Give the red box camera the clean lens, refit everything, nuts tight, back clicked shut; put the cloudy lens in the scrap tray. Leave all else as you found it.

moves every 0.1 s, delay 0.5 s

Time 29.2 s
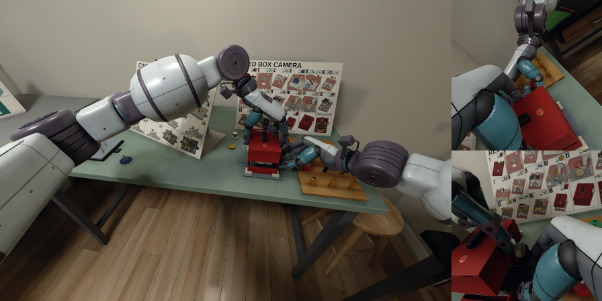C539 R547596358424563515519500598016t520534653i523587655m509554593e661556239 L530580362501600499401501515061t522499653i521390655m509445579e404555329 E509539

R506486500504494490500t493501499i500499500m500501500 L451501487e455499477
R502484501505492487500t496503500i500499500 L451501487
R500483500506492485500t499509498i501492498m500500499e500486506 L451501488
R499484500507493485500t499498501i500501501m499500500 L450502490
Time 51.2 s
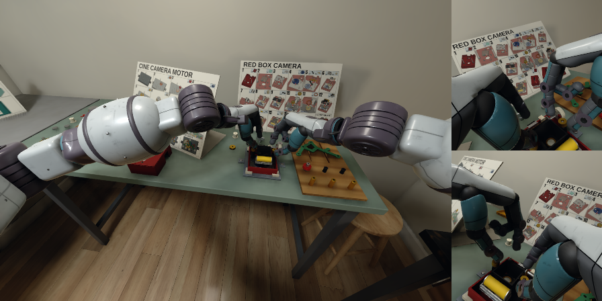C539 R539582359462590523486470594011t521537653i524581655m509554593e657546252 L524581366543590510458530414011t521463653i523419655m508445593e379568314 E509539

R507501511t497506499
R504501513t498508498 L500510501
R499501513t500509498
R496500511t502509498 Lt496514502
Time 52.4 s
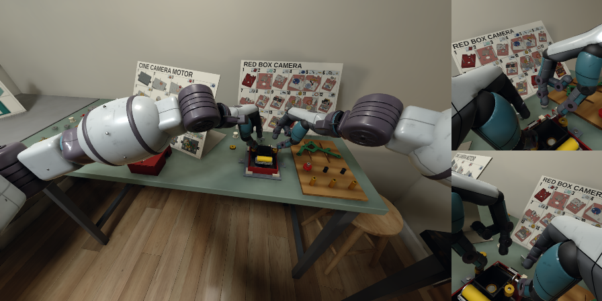C539 R544581366462590523486470594007t521541652i523581655m509554593e656545254 L524581366543590510458530414011t522464652i523419655m508445593e379568314 E509539

Lt495515501
hold
R493501499e498497505
R480502495e495499512
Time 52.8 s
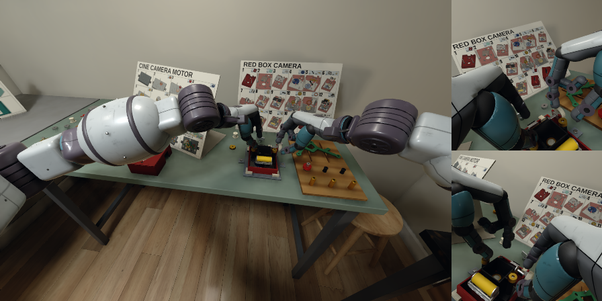C539 R545581360462590523486470594011t522537653i524581655m509554593e659546249 L524580366543590510458530414010t522463654i523419655m508445593e379568314 E509539

R478503498
R487503508
R499502511
R507501507
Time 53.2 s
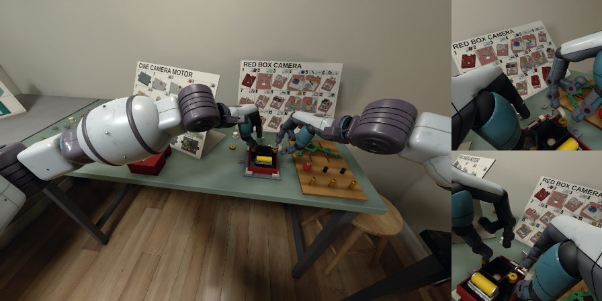C539 R545581360462590523486470595011t521536653i523581655m509554593e659546249 L524580366543590510458530414011t522464653i523419655m508445593e379568314 E509539

R510501505
R510502506t497504499
R509502509t496506499
R506502512t496508498 Lt495515502
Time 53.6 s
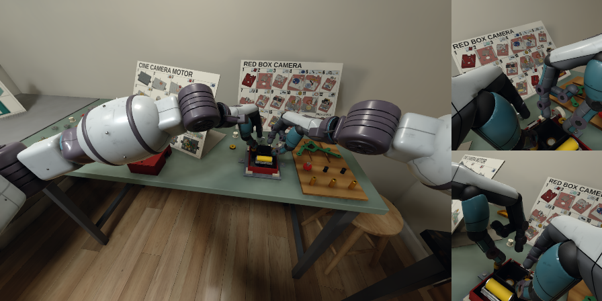C539 R538582360462590522486470595013t522534654i523581655m509554593e656546255 L524580366543590510458530414011t522464653i523419655m508445593e379568314 E509539

R502501513t498509498
R497501512t500509498
R499500508t502506499
R507498504t503503500
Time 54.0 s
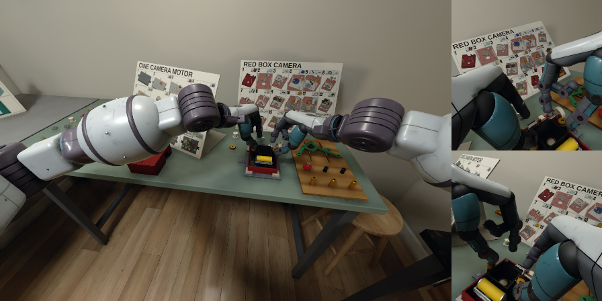C539 R541582362462590522486471595017t523530654i523581655m509554593e657546254 L524580366543590510458530414011t521463653i523419655m508445593e379568314 E509539

R512498495t502500501
R509500483t501498501e508494483
R497502479t501496501e506496488
R480502484e498503504
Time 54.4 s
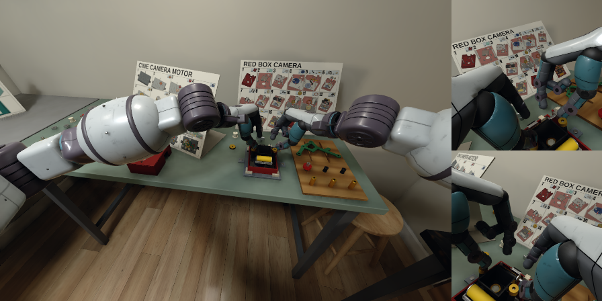C539 R542582366462590522486471595008t518539652i523581655m509554593e656546255 L524580366543590510458530414011t522464653i523419655m508445593e379568314 E509539

R477503496
R487503508
R499502511t500499500
R507501506
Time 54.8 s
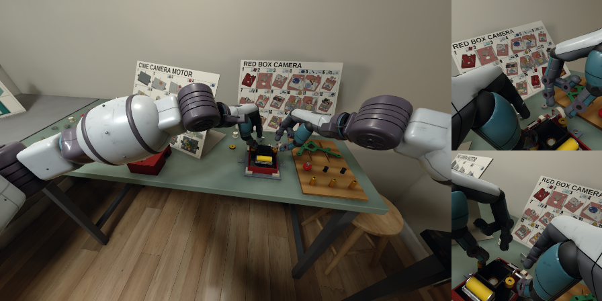C539 R545581362462590523486470594009t521539653i523581655m509554593e658544251 L524580366543590510458530414011t521464653i523419655m508445593e379568314 E509539

R510502505
R511502507t496503499
R510502509t494505499
R507502512t493508498
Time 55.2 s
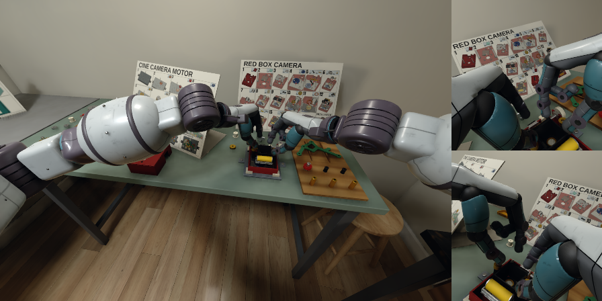C539 R538581360462590523486470595013t522535654i524581655m509554593e656546255 L524580366543590510458530414011t522464653i523419655m508445593e379568314 E509539

R502502513t496509498
R497502513t500509498
R499500509t502506499
R507498504t502503500 Lt495515502
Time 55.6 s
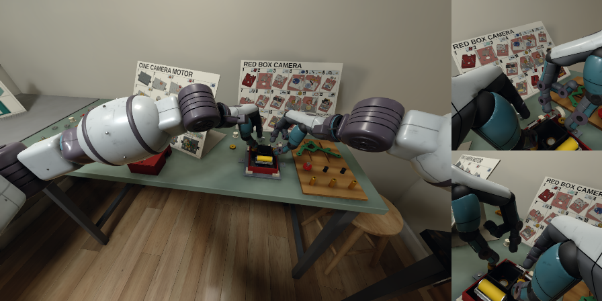C539 R541581362462590522486471595018t524530654i523581655m509554593e657546254 L524580366543590510459530414010t522463653i523419655m508445593e379568314 E509539

R512495496t503502500
R508494484t502499501e508491484
R502495482497503499500t502496501e504493491
R496497489492508499500e496494507
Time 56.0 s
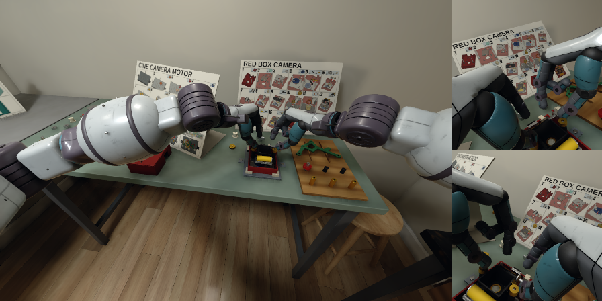C539 R542581366462590522486471595009t518538652i524581655m509554593e656546255 L524580366543590510458530414011t522464653i523419655m508445593e379568314 E509539

R492501496487512499500
R490503499486513499500
R492504501488511499500
R495506501491508500500 Lt495515501
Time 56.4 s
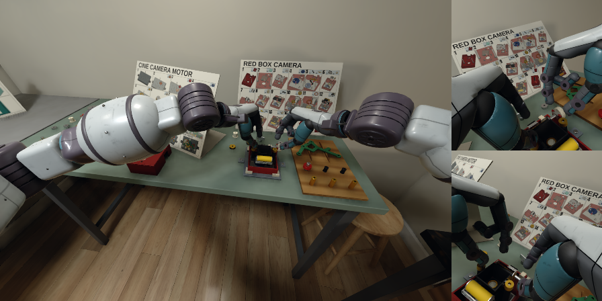C539 R545579362462590522487471595008t521539653i524581655m509554593e657544252 L524580366543590510458530414011t521464653i523419655m508445593e379568314 E509539

R497510501494505500500
R499514501
R499512501
R500506501
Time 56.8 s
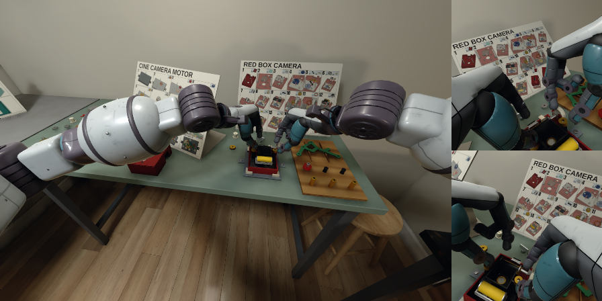C539 R542580359466593513503488599011t521536653i524581655m509554593e655542257 L524581366543590510458530414011t522464653i523419655m508445593e379568314 E509539

hold
hold
hold
hold
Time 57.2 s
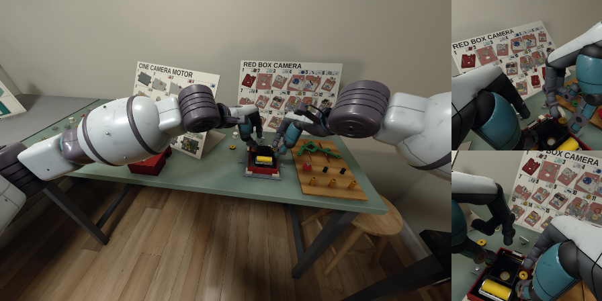C539 R541584359466594508509495599011t521536653i523581655m509554593e652542262 L524581366543590510458530414011t522464652i523419655m508445593e379568314 E509539

R499501501 Lt494514502
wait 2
R500501502
hold
Rt500502500i500498500
R500501501t500505500i500495500
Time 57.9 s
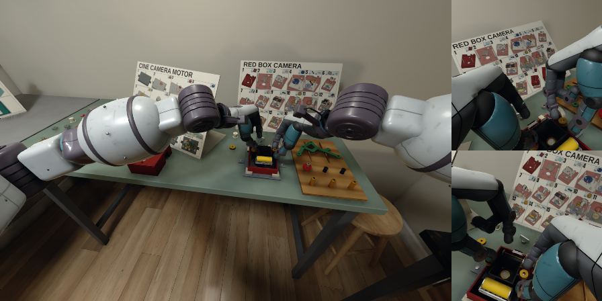C539 R541585359466594508509494599011t521536653i523581655m509554593e652543262 L524581366543590510458530414011t522464652i523419655m508445593e379568314 E509539

Ri500495500 Lt495513503
Rt500505500i501494500
Rt500499500i501494500
Rt500499500i501494500
Rt500504499i500497499m500500499
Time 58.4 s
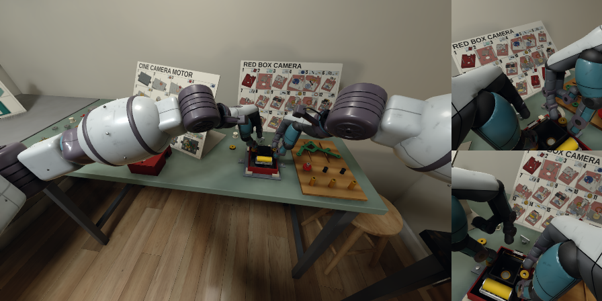C539 R541585359466594508509494599011t521536653i524580655m509554593e652543262 L524581366543590510458530414011t521464653i523419655m508445593e379568314 E509539

Rt501510498i501492497m500500496 Lt495515501
Rt501515496i502488495
Rt501514496i502487495m500500496
Rt501515496i502486496m500500496
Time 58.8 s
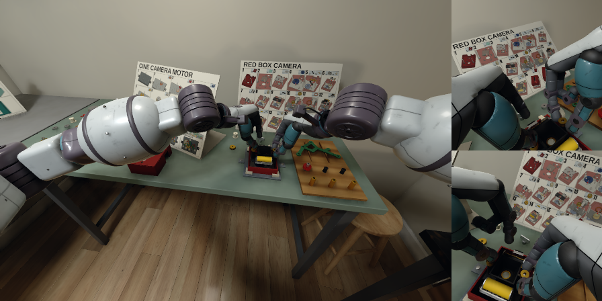C539 R541585359466594508509494599004t521540654i524574655m509554593e652543263 L524581366543590510458530414010t521463654i523419655m508445593e379568314 E509539

Ri502487496m500500496
Rt501510497i501491497m500500496
Rt501506498i501494498m500500496 Lt495515501
Rm500500496
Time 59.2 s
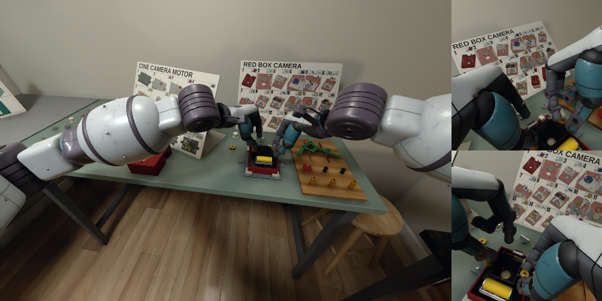C539 R541585359466594508509494599002t521542653i524572655m509555590e652543262 L524581366543590510458530414011t521463653i523419655m508445593e379568314 E509539

Rm500500496
R500500501m500501497
hold
R500500501
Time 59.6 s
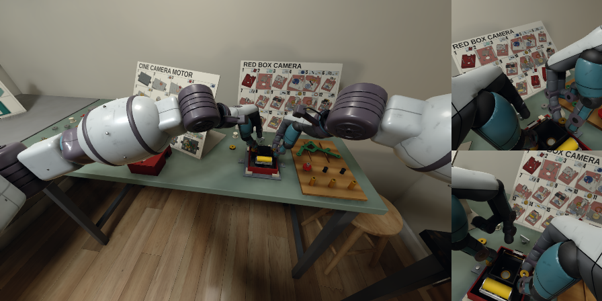C539 R541585359466594508509494599001t521542653i524572655m509555585e652543262 L524581366543590510458530414011t521463653i523419655m508445593e379568314 E509539

R500499501
hold
Rt501508498i501493498
R500499501t501510497i501491497m500500499
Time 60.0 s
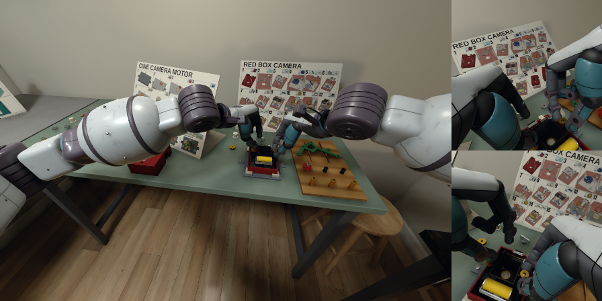C539 R541584359466594508509494599003t521541653i524573655m509556580e652543262 L524581366543590510458530414011t522464653i523419655m508445593e379568314 E509539

Rt502511497i502490497 Lt495514502
R500500501t502511497
R500499501i502490497
Rt502511497e501495500
R500499501
Rt502512497i501489496
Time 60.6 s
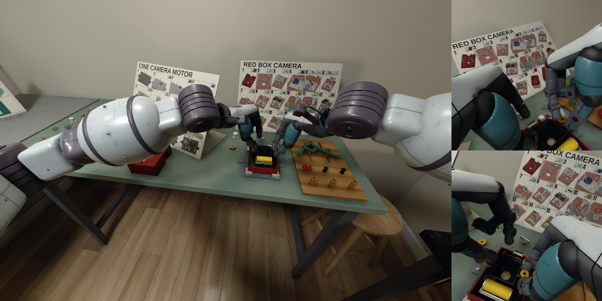C539 R541584359466594508509494599002t521542653i524572655m509556580e652543262 L524581366543590510458530414011t522464653i523419655m508445593e379568314 E509539

Lt494514502
Rt503512497
Ri502488496
R501500502t503513496 Lt495513502
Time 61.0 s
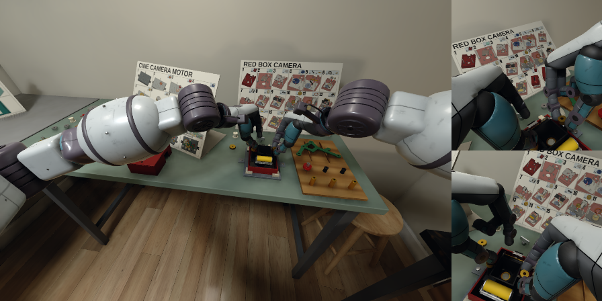C539 R541583359466594508509494599002t521542653i525572655m509556579e652541262 L524580366543590510458530414011t522464653i523419655m508445593e379568314 E509539

R501497502
R501493501
R504490497t503514496i502487496
R509489491
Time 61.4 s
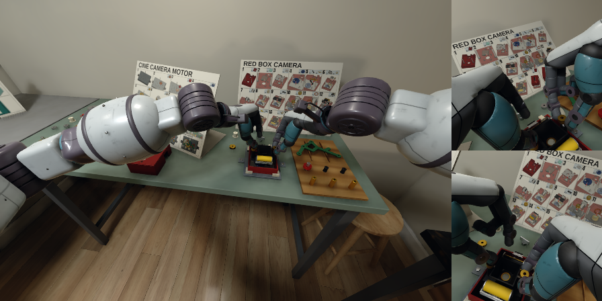C539 R540582359466594508509494599002t521542653i524572655m509556579e652541262 L524580366543590510458530414011t521464653i523419655m508445593e379568314 E509539

R519496482 Lt494513502
R526506475499500500500
R524521477e516505465
R517533483e511508473
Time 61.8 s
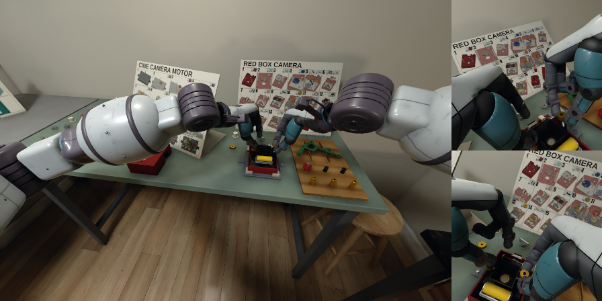C539 R541580359466594508509494599001t521542653i524572655m509556579e652540262 L524580366543590510458530414011t522464653i523419655m508445593e379568314 E509539

R508539491e506512484
R502536497e502512494
R499527500
R499518501
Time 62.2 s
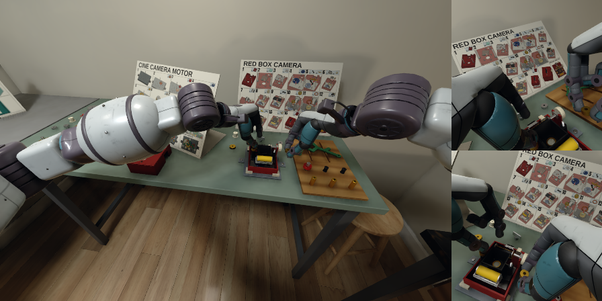C539 R549579350467594508509494599001t521543653i524572655m509556579e657540252 L524580366543590510458530414011t521464653i523419655m508445593e379568314 E509539

R500512501
R500509501t502510497i501490497
R500506501t501503499i501497499
Rt500499500i500501500
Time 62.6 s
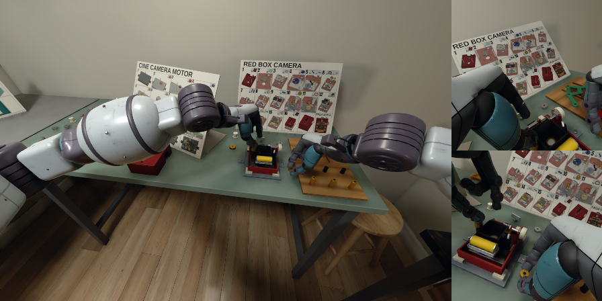C539 R552595346466594508509495599001t521543653i524572655m509556579e661544245 L524580366543590510458530414011t521463653i523419655m508445593e379568314 E509539

hold
Rt500498500 Lt495514501
Ri500500499
Rt500495500i500502499
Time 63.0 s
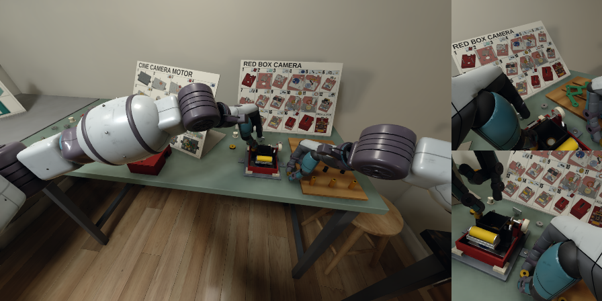C539 R552599346467594508509495599001t521543653i524573655m509556579e660547245 L524580366543590510458530414011t521463653i523419655m508445593e379568314 E509539

R500503501t500492501i499506500m500499503
Rt500491501i499506500m500497505 Lt495514502
Rt500490501i499504500m500498509
Rt500490502i500501500m500501506
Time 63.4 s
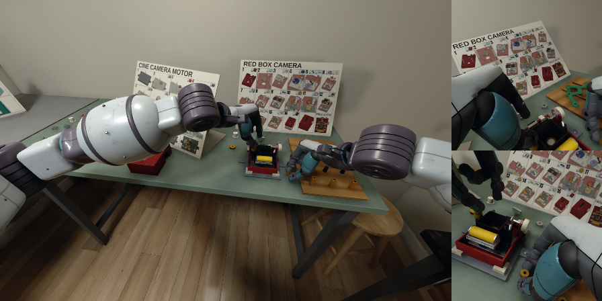C539 R553599346467594508509495599003t521542652i524575655m509556579e660547245 L524580366543590510458530414011t521463653i523419655m508445593e379568314 E509539

Ri500499500m500500504
Rt499492501m500500503
Rt499493501m500500503
Rt498493501m500500503
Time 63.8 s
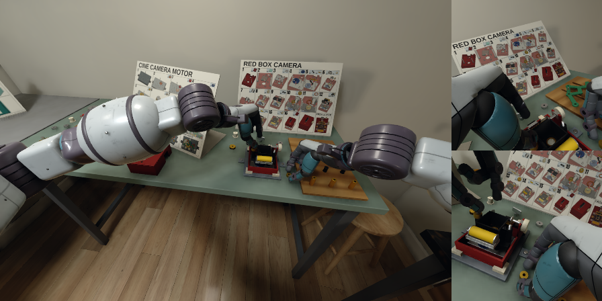C539 R553599346467594508509495599008t522539652i523581655m509554583e660547245 L524580366543590510458530414011t521464653i523419655m508445593e379568314 E509539

R500502500m500500503
R500493500500500501500m499501503 Lt495513502
R500485501500500502500t498496501
R501485505500501507500t500503500
R502491507500502513500t501506499
R504497508500503516500t501506499
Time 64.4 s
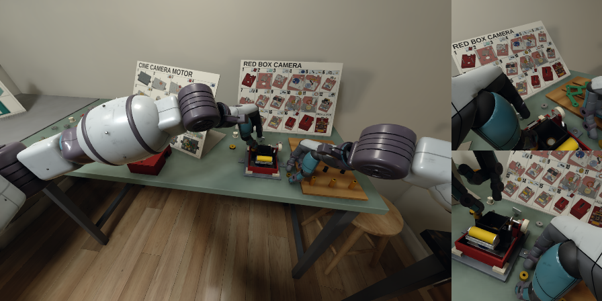C539 R553599346467594508509495599013t522534653i523580655m509554590e660547245 L524580366543590510458530414011t522464653i523419655m508445593e379568314 E509539

R504499509501503517500
R503498510501503517500e504503486
R503499509501503518500
R503500509502504518500
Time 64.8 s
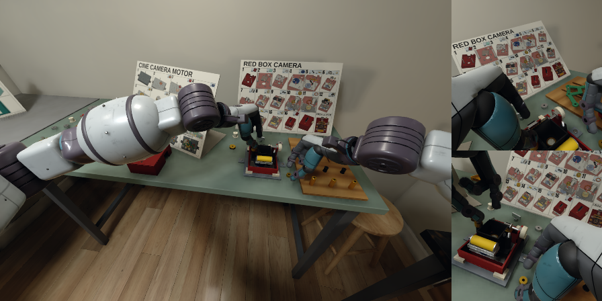C539 R552594347462592508510495599018t520529654i523580655m508555593e661546243 L524580366543590510458530414011t522464653i523419655m508445593e379568314 E509539

R503502509502504517500
R498509512501502512500
R492517515501501507500
R489516514
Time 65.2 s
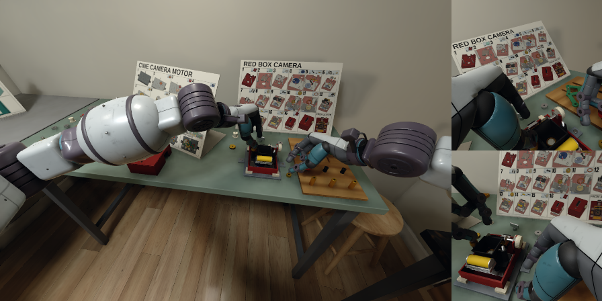C539 R553592350441580511515498599012t521535653i523580655m508555593e663548237 L524580366543590510458530414011t522464653i523419655m508445593e379568314 E509539

R490511509500501501500 L500509501
R491505505 L500505501
R491503503 L500499501
R492502502 L500494500e499494501
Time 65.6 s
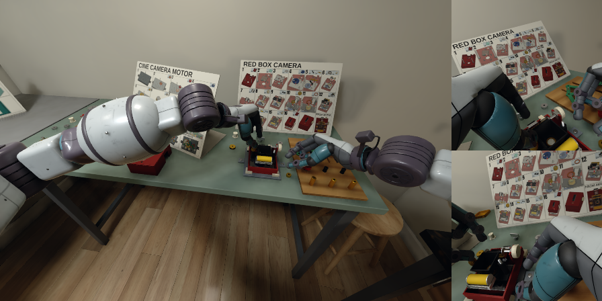C539 R552592354425565515519500598012t522535653i523580655m508555593e663551234 L524580366543590510458530414011t521464653i523419655m508445593e379568314 E509539

R491502501 L498491499
R490503501t503503500i500497500m500500499 L492492498t500501500
R488504501t503508498i501492498m501500496 L487496498t503491499
Rt504513497i502487496 L484502497t504489499
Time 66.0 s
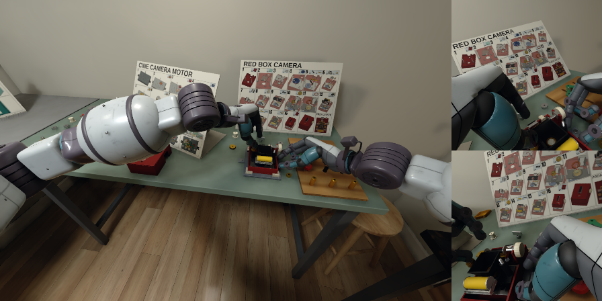C539 R548596358423562516520500598012t521535653i523580655m508555593e661556238 L524580366543590510458530414012t521464653i523419655m508445593e379568314 E509539

Rt504511498i502489497m500500496 L485508497
Rt503505499i501492498m500500496 L489513498
Rt502500500m500500496 L495516499t501498499
Rt501497501i500497500m500500496 L497511500
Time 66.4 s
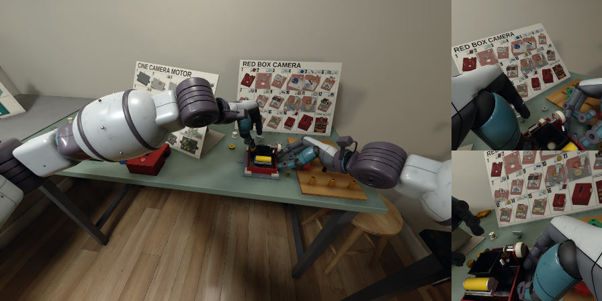C539 R546597359424562516521500598012t518535653i523580655m508555593e660557240 L522577365543590510458530414023t517476655i523419655m508445593e378565314 E509539

Rt501495501i500499500m500500496 L498504500
Rt501494502i500501501m500500496
Rt501494502i500502501
Rt501494502m500500501
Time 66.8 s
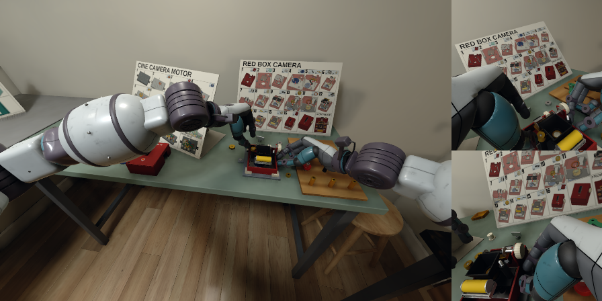C539 R547597359424563518522500597000t521547650i524575653m509555588e660558240 L517580364543590510458530414013t521465654i523419655m508445593e372566310 E509539

Ri500502501m500500503
Rt502494502m500500504 L497501501
Ri500503501m500500504 L496500501
Rm500499504 L497500501
